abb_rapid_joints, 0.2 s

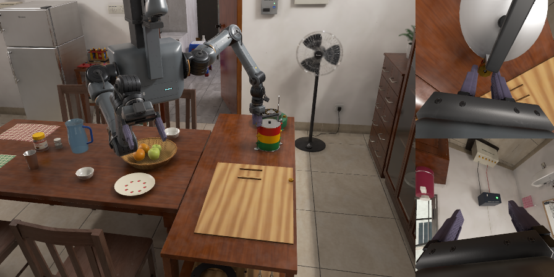R joints 49 -3 3 103 -16 -101 13, 674 -225 621, 78 0 -62, 0 100 0, 94. L joints 63 127 -126 103 -30 5 -22, -29 650 187, 1 0 -100, 100 9 1, 30. Torso joints 562. Base. Camera 1670 -490 1144, -80 38 -46, 44 90 -3
T_ROB_R: MoveAbsJ [49.3,-3.2,2.5,103.0,-16.4,-101.1,13.4], vmax, fine, tool0;
T_ROB_R: g_MoveTo 94.0;
T_ROB_L: MoveAbsJ [62.8,127.3,-125.8,103.1,-30.2,5.1,-22.1], vmax, fine, tool0;
T_ROB_L: g_MoveTo 30.0;
Set_torso [562.1];
Set_base [0.0,0.0,0.0];

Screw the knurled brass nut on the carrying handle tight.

T_ROB_L: MoveAbsJ [69.6,129.6,-125.4,102.4,-37.6,2.9,2.6], vmax, fine, tool0;
Set_base [0.0,0.1,0.0];
